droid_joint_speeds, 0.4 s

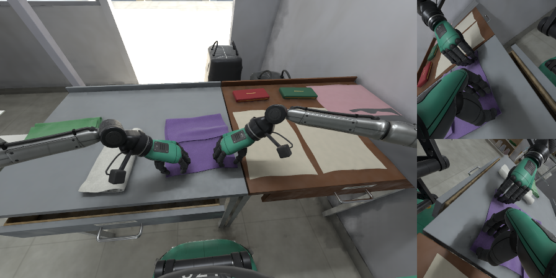R joints 83 60 -94 112 108 -50 -55, 402 -107 817, -1 3 -100, -8 100 3, 34, tips 15 22 124, 21 71 125, 4 71 125, -12 70 122, -28 72 109. L joints 82 60 -95 120 94 -43 -34, 384 79 817, 0 -3 -100, -8 100 -3, 33, tips 15 -22 125, 21 -70 125, 4 -71 125, -13 -70 122, -28 -73 109. Torso joints 221. Base. Head -5 42. Camera 146 -7 1265, 63 -6 -77, -9 -100 1

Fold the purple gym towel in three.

[0.00, -0.03, 0.00, 0.01, -0.03, 0.01, 0.05, 0.78, 0.000, 0.005, 0.000, 0.000, -0.010, 0.000, 0.000, -0.009, 0.000, 0.000, -0.016, 0.000, 0.000, -0.013, 0.000, 0.01, -0.03, 0.00, 0.00, -0.02, 0.00, 0.05, 0.82, -0.001, -0.008, 0.000, 0.000, 0.013, 0.000, 0.000, 0.012, 0.000, 0.000, 0.013, 0.000, 0.000, 0.014, 0.000, 0.000, 0.000, 0.000, 0.000, 0.00, 0.00]
